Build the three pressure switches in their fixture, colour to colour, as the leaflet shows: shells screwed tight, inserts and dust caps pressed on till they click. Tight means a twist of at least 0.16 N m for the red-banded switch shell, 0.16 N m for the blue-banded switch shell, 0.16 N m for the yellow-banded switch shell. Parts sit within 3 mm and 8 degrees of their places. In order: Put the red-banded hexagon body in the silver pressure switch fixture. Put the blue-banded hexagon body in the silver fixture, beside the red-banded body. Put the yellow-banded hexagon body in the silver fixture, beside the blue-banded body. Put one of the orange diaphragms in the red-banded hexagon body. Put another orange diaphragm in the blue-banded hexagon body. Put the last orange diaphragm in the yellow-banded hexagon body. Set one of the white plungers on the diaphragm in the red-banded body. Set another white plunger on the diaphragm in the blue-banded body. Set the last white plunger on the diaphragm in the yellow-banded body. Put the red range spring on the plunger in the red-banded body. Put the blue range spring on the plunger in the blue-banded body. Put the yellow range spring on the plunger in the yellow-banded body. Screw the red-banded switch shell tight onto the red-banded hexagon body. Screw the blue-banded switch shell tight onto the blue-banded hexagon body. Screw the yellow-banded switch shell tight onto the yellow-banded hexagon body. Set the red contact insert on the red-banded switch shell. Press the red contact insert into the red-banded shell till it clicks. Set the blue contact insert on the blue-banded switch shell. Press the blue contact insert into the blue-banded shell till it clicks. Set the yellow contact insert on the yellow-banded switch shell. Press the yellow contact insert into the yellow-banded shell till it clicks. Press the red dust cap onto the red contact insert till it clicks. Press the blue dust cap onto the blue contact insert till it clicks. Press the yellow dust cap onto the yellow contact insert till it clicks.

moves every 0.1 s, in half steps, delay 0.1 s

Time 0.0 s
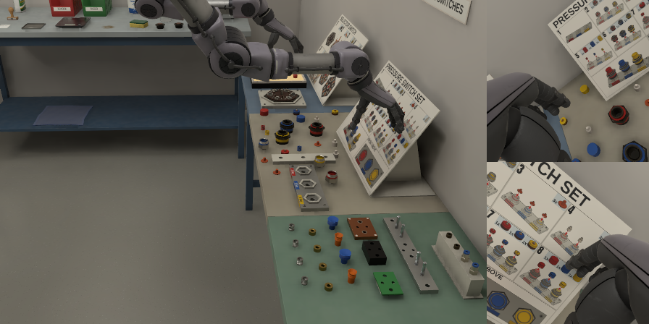C529 R590647562500600500600500506096t515488623i526605624m505606625r484606622l460602603e492587526 L534635667500600500400500494096t515512623i526395624m505394625r484394622l460398603e428586661

hold
B495500500
B482500500
B470500500
B468500500
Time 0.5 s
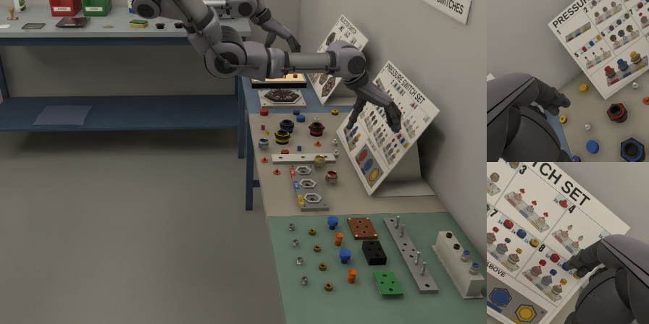C529 R588647562500600500600500506096t515488623i526605624m505606625r484606622l460602603e489587526 L531634667500600500400500494096t515512623i526395624m505394625r484394622l460398603e425586661

B477500500
hold
hold
hold
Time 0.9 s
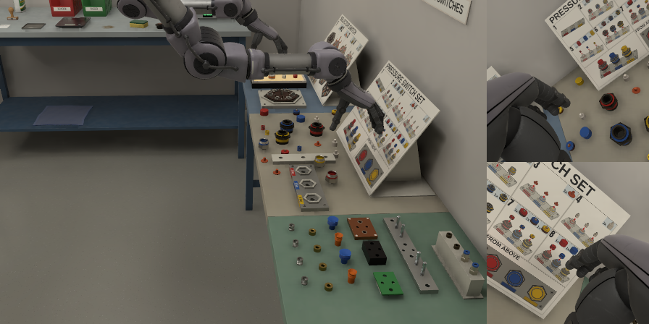C529 R577647561500600500600500506096t515488623i526605624m505606625r484606622l460602603e479587525 L521635666500600500400500494096t515512623i526395624m505394625r484394622l460398603e415586660

hold
hold
hold
hold
R503500492499502497500
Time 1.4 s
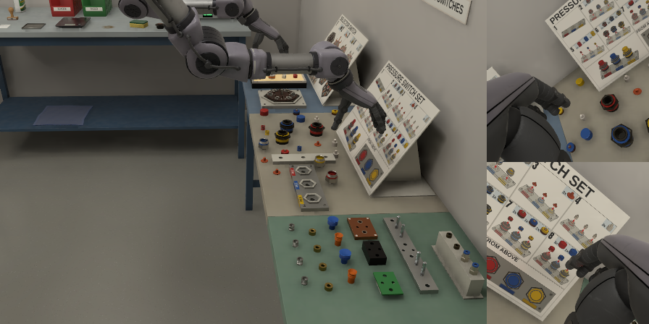C529 R578647561500600500600500506096t515488623i526605624m505606625r484606622l460602603e479587525 L521635666500600500400500494096t515512623i526395624m505394625r484394622l460398603e416586660

R509502482498506493500
R513504469496512488500
R518502455494516481500
R523500442492518474500
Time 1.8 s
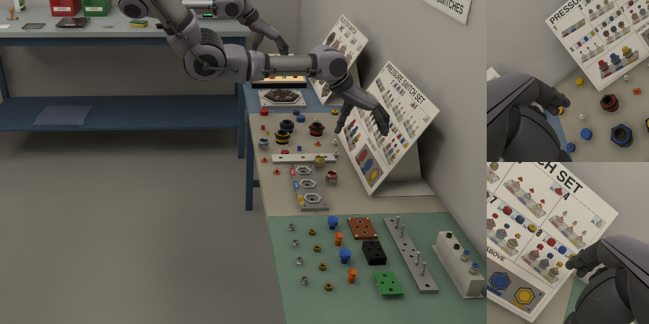C529 R580647556507600498600493500096t515488623i526605624m505606625r484606622l460602603e478587524 L521635666500600500400500494096t515512623i526395624m505394625r484394622l460398603e416586660

R524498432492518469500
R525490424492518463500
R522482419491516459500
R519474417491512454500
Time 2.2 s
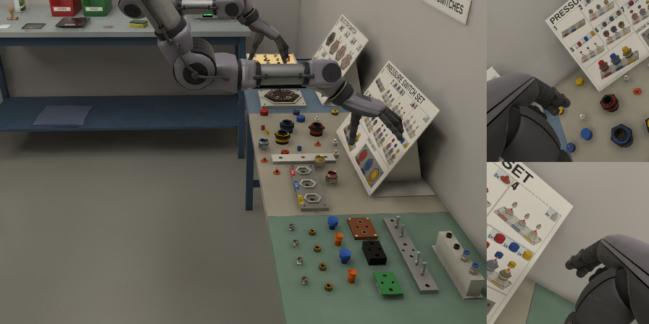C529 R586646543526596491596473489096t515488623i526605624m505606625r484606622l460602603e473591520 L521635666500600500400500494096t515512623i526395624m505394625r484394622l460398603e416586660

R513466420490506450500
R504458427491498448500
R493452436491490448500
R481450451493480453500
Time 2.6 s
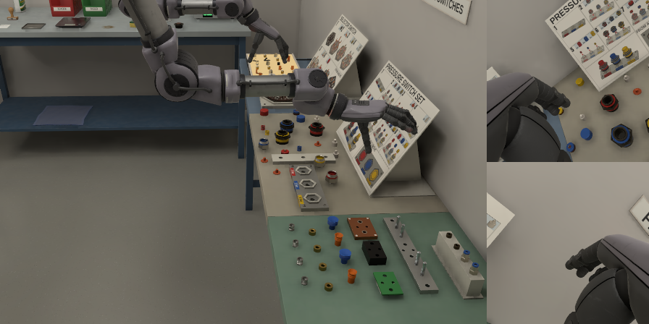C529 R590637524562577484576436489096t515488623i526605624m505606625r484606622l460602603e464596514 L521635666500600500400500494096t515512623i526395624m505394625r484394622l460398603e416586660

R470446470494468458500
R463440489497460465500
R453442507500452475500e446512466
R442450514500448487500e446510473
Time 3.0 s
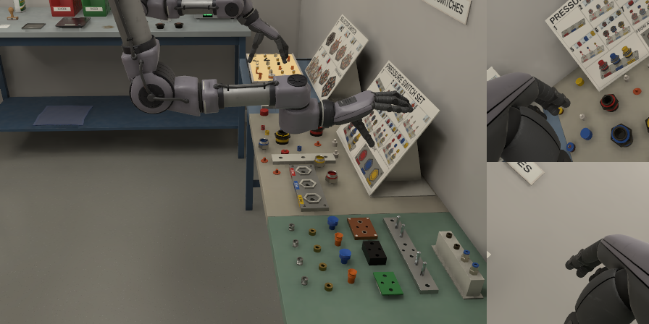C529 R585626519582558497558418505096t515488623i526605624m505606625r484606622l460602603e453600506 L521635666500600500400500494096t515512623i526395624m505394625r484394622l460398603e416586660

R428468517499448502500
R421484513497452516500
R415502502494458530500
R408514489490466541500
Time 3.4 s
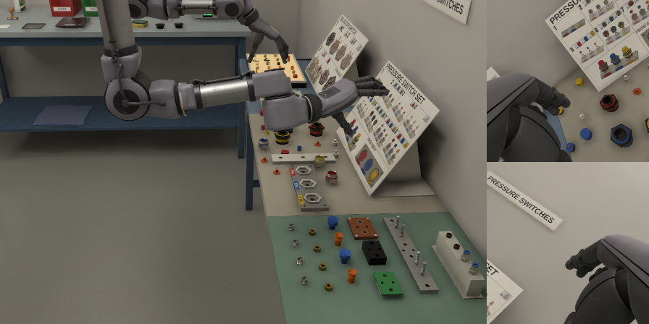C529 R570619523577557527551418526096t515488623i526605624m505606625r484606622l460602603e441602500 L521635666500600500400500494096t515512623i526395624m505394625r484394622l460398603e416586660

R407522476488478547500
R408522461485490550500
R412520450484500552500
R419514442484512552500
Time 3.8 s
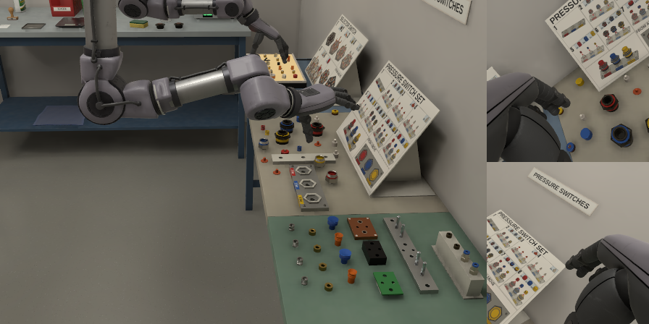C529 R547624517545584531572446544096t515488623i526605624m505606625r484606622l460602603e430601493 L521635666500600500400500494096t515512623i526395624m505394625r484394622l460398603e416586660

R423506435483520547500
R428500434483526543500
R434494434483530536500
R441488439485532531500
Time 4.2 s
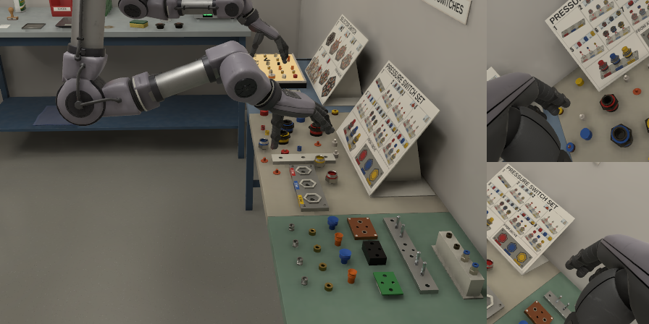C529 R529626502517597515591478535096t515488623i526605624m505606625r484606622l460602603e421599487 L521635666500600500400500494096t515512623i526395624m505394625r484394622l460398603e416586660

R449484446486532523500
R459484454488528517500
R466486465491524514500
R476488472492518510500
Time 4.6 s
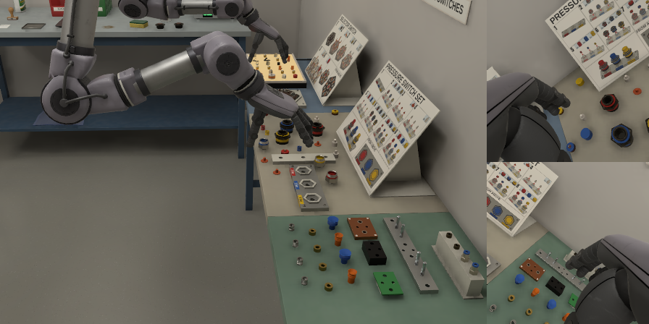C529 R518623490504600503599496514096t515488623i526605624m505606625r484606622l460602603e415597483 L521635666500600500400500494096t515512623i526395624m505394625r484394622l460398603e416586660

R483492481495512507500
R491496490497506503500
hold
R501500503500500500500
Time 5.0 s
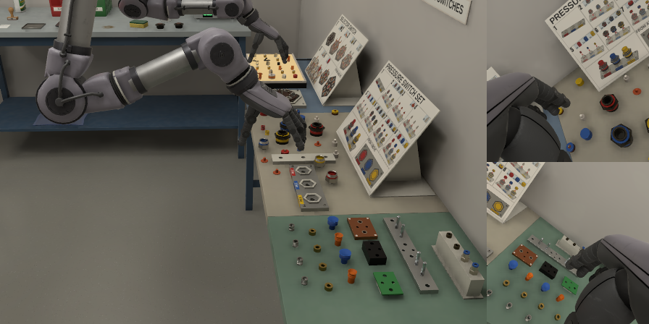C529 R515621487500600500600500506096t515488623i526605624m505606625r484606622l460602603e414596482 L521635666500600500400500494096t515512623i526395624m505394625r484394622l460398603e416586660

hold
hold
B500500499
B499502493
B497505484
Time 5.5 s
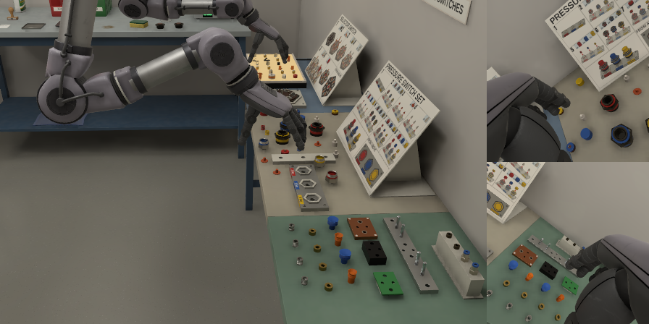C529 R515621487500600500600500506096t515488623i526605624m505606625r484606622l460602603e414597482 L521635666500600500400500494096t515512623i526395624m505394625r484394622l460398603e416586660

R500500500 B495508474
B494510465
B492512457
B491515448
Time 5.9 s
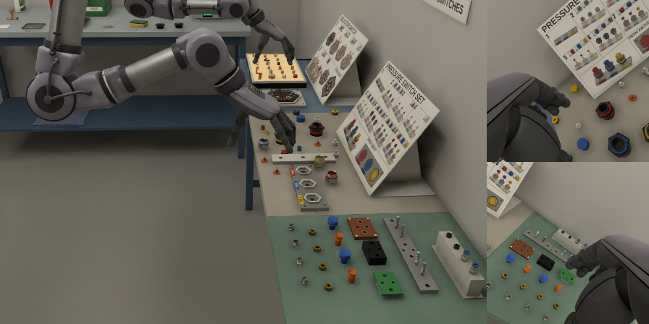C529 R508621483500600500600500499096t515488623i526605624m505606625r484606622l460602603e407597486 L527635661500600500400500501096t515512623i526395624m505394625r484394622l460398603e421586663

B490518441
B489519436
B488521429
B487522425
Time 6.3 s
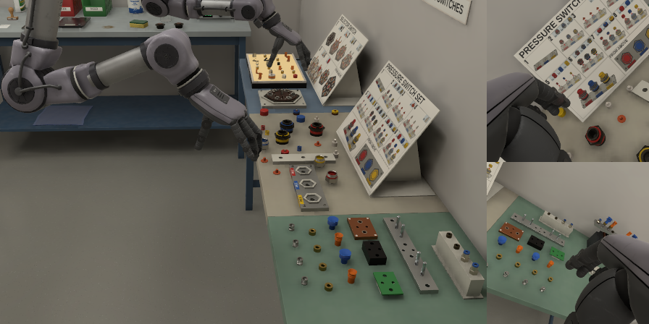C529 R493621478500600500599500485096t515488623i526605624m505606625r484606622l460602603e390596497 L537635651500600500401500516096t515512623i526395624m505394625r484394622l460398603e435586669

B487524422
B487524420
B486524419
B486524418
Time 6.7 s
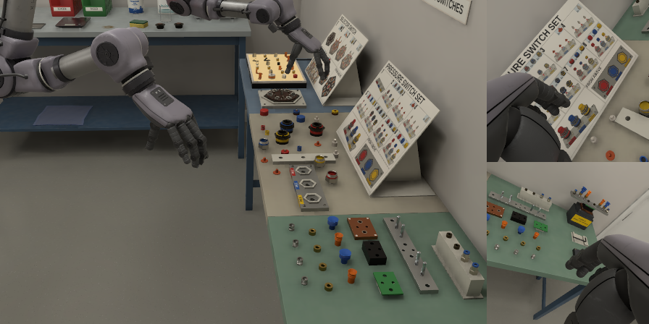C529 R464621474500600500591500460096t515488623i526605624m505606625r484606622l460602603e371596516 L552635630500600500409500540096t515512623i526395624m505394625r484394622l460398603e455586673

B487524419
B487523423
B487522425
B488521431
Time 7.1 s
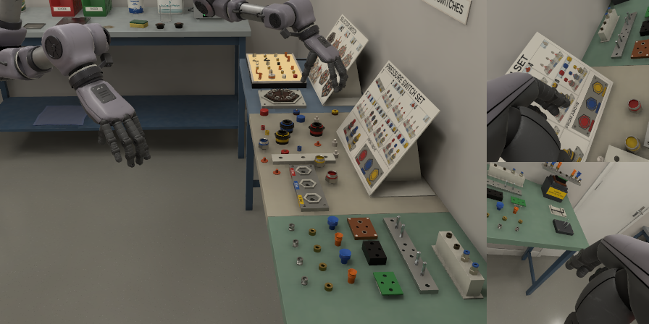C529 R437621477500600500579500439096t515488623i526605624m505606625r484606622l460602603e357596540 L560635607500600500421500561096t515512623i526395624m505394625r484394622l460398603e476586672

B489520435
B490517441
B491515448
B493513456
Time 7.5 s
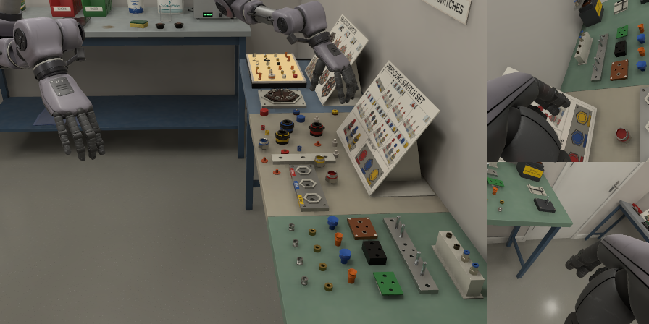C529 R416621484500600500566500425096t515488623i526605624m505606625r484606622l460602603e350596561 L562635588500600500435500576096t515512623i526395624m505394625r484394622l460398603e493586668

B494510465
B495507475
B497504485
hold
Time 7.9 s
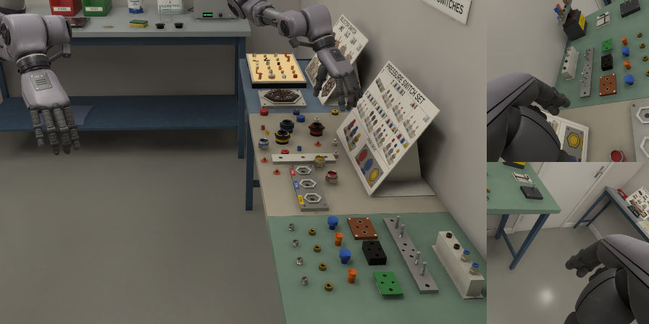C529 R406621489500600500557500418096t515488623i526605624m505606625r484606622l460602603e348596574 L561635577500600500443500582096t515512623i526395624m505394625r484394622l460398603e502586664

hold
hold
hold
hold
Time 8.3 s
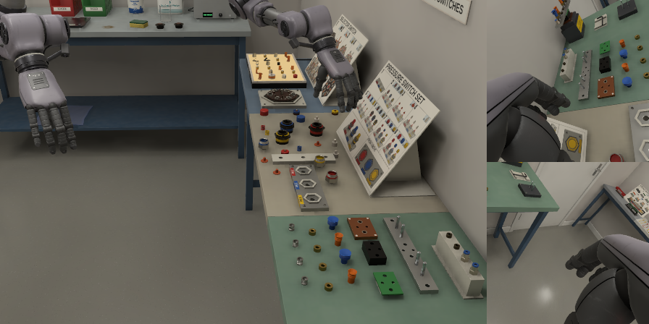C529 R404621490500600500556500417096t515488623i526605624m505606625r484606622l460602603e348597575 L561635576500600500444500583096t515512623i526395624m505394625r484394622l460398603e503586664

hold
R500508500e500508500 L500508500e500508500
R500524500e500524500 L500524500e500524500
R500540500e500538500 L500540500e498538499
R500550500e501542503 L500550500e497546497
R500550500e501542504 L500550500e495546496
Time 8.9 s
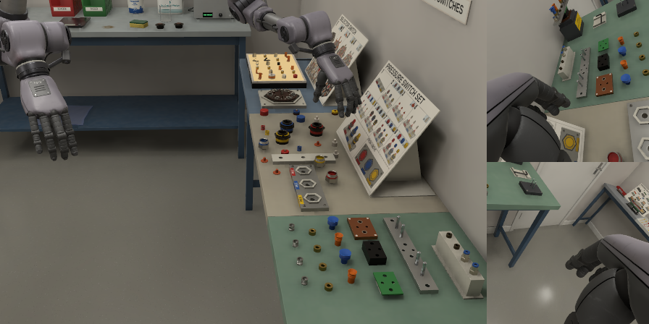C529 R404626490500600500556500417096t515488623i526605624m505606625r484606622l460602603e349601575 L561640576500600500444500583096t515512623i526395624m505394625r484394622l460398603e502591664

R499548502e499542502 L500548500e496544499
R500542500e500540500 L500542500e500542500
R500540500e500542500 L500540500e500542500
R500540500e500542500 L500540500e500542500
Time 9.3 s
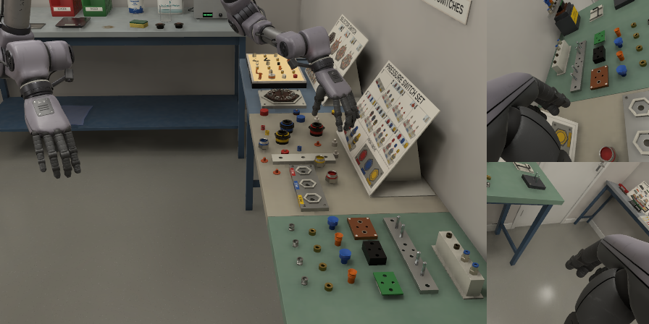C529 R404636490500600500556500417096t515488623i526605624m505606625r484606622l460602603e349610576 L561650576500600500444500583096t515512623i526395624m505394625r484394622l460398603e502601663

R500538500e499542497 L500538500e502540501
R500528500e498542493 L500528500e507536505
Re498524493
hold
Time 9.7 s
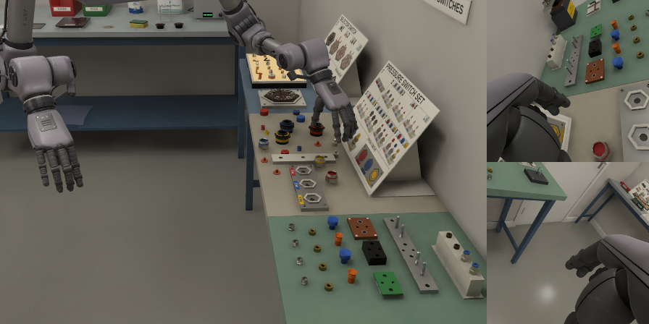C529 R404644490500600500556500417096t515488623i526605624m505606625r484606622l460602603e348619575 L561658576500600500444500583096t515512623i526395624m505394625r484394622l460398603e502609663

R500500500 L500500500
hold
R500502500
hold
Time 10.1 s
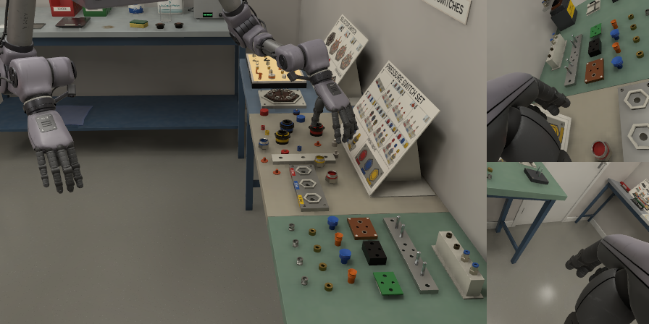C529 R404644490500600500556500417096t515488623i526605624m505606625r484606622l460602603e348620575 L561658576500600500444500583096t515512623i526395624m505394625r484394622l460398603e503610664

Lr500502500
Lr502520501l502508504
Lr504552487l508536505
Lr505562457l512560485
Lr503543447l511554458
